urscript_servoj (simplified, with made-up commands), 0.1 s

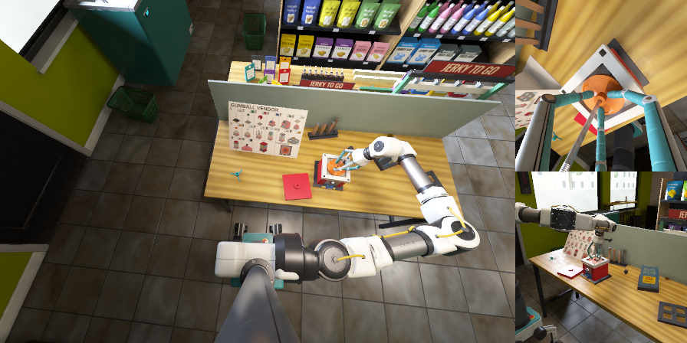R joints 92 84 -105 91 -74 68 -8, 475 -427 156, 10 28 -95, -98 -16 -15, 32, tips 0 -23 199, 18 10 199, -20 11 200. Torso joints 366. Base. Camera 56 -10 1126, 36 2 -93, 3 -100 -1
servoj([1.6107, 1.4591, -1.8297, 1.5937, -1.2925, 1.1929, -0.1359])
rq_move(208)
set_thumb([0.000, -0.023, 0.199])
set_index([0.018, 0.010, 0.199])
set_middle([-0.020, 0.011, 0.200])
set_torso([0.366])
set_base([0.000, 0.000, 0.0000])

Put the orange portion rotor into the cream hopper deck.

servoj([1.6141, 1.4603, -1.8269, 1.5941, -1.2924, 1.1993, -0.1347])
rq_move(203)
set_index([0.022, 0.013, 0.200])
set_middle([-0.020, 0.012, 0.200])
set_base([0.000, 0.000, 0.0001])
